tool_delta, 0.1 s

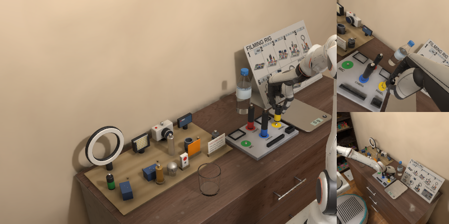R 384 955 1422, -1 100 -1, -63 0 78, 8, tips 22 45 176, 22 86 178, 10 64 89, -14 60 79, -31 60 72. Base. Camera 1862, -4 55 83, 100 7 0

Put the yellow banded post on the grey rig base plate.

R501500507500499500492t502520494i503480494m500500500r500500500l501500500
